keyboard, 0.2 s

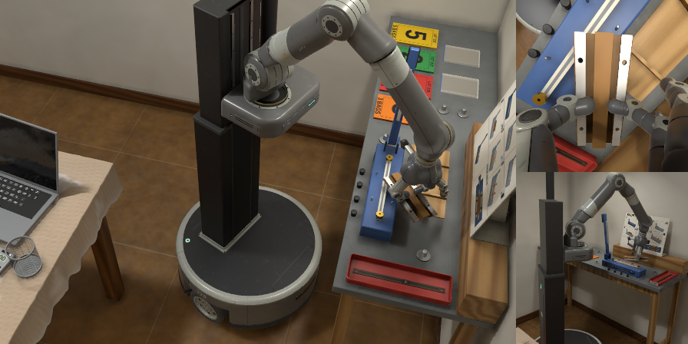R 483 1384 1186, 1 99 13, 93 -6 37, 15, tips 0 -21 158, 30 94 176, 0 17 160, -30 94 176. Base. Camera 1495, 2 74 67, 100 -2 0

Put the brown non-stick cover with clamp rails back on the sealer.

> a19 w18 e14 x14
